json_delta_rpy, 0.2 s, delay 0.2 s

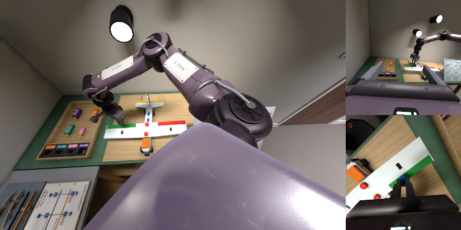R 554 -157 145, 0 0 -100, 99 13 0, 11. L 449 398 402, 48 -88 -7, -87 -48 11, 110. Base. Head -53 55. Camera 99 -56 728, 34 -46 -82, -80 -60 0

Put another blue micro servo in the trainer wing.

{"right": {"position": {"x": -3.4, "y": 8.2, "z": -8.0}, "rotation": {"roll": 0.1, "pitch": 0.2, "yaw": 10.5}, "grip": 0.00}}
